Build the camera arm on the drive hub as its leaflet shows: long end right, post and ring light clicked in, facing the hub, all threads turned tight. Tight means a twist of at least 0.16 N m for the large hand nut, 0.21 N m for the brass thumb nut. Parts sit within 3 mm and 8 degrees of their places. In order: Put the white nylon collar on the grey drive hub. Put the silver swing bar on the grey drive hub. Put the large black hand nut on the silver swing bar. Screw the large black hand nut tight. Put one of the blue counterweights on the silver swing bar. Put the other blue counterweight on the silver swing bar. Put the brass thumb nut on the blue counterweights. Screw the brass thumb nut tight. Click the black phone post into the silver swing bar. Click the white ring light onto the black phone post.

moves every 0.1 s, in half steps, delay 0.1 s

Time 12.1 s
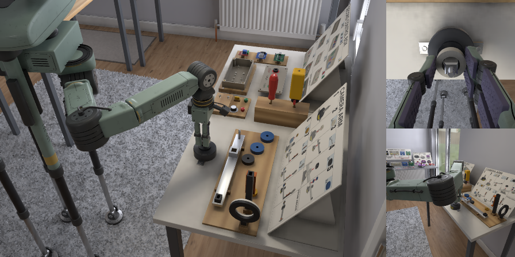C541 R501724493500600500470500405038e425669444

R500510500
R500510500
R498512500
R498512500
R500510500
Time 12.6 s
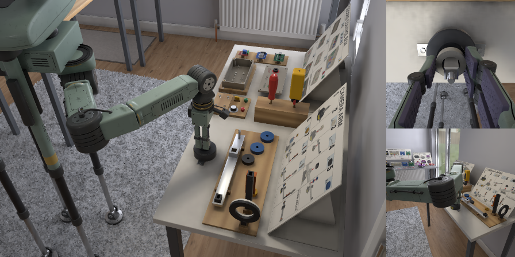C541 R501727493500600500470500405038e424670444

R500508500
R500504500
R500502500
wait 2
R500502500500500500511
hold
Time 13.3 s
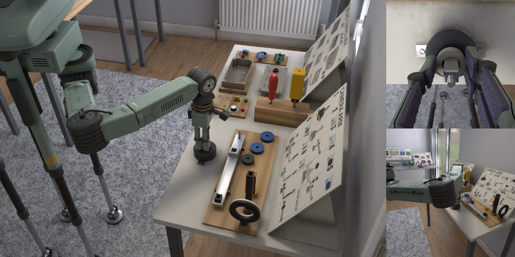C541 R501728493500600500470500405038e424671444

hold
hold
hold
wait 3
R506476498
R514454493
